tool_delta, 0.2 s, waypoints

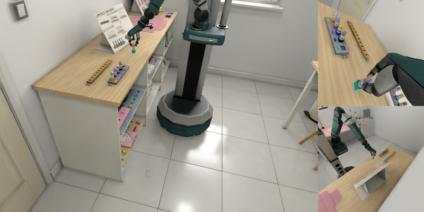R -143 618 1486, -1 100 0, -95 -1 -31, 8, tips 16 30 124, 16 62 125, 7 45 63. Base. Camera 1526, 4 62 79, 100 -6 0

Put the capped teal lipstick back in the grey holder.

R549536500499500490492t501508498i501493497m500500500 B500500500
